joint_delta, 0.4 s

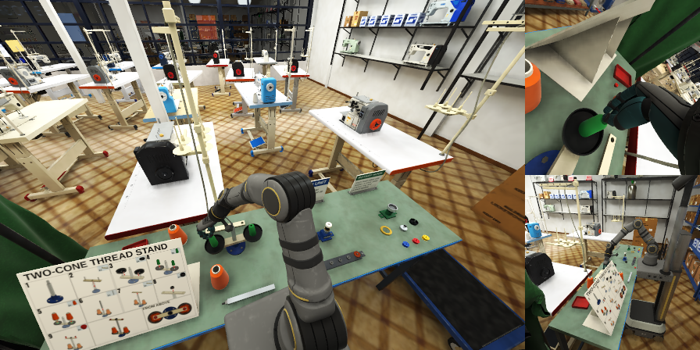R joints 7 33 23 106 41 34 -100, 456 195 128, 0 0 -100, 20 98 0, 0, tips 13 35 104, 18 47 105, 3 47 105. Torso joints 573. Base. Camera 18 129 775, 72 -27 -64, -36 -93 0

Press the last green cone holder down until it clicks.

R504513503501504489488511t499488502i500501500m500501500 B500500500
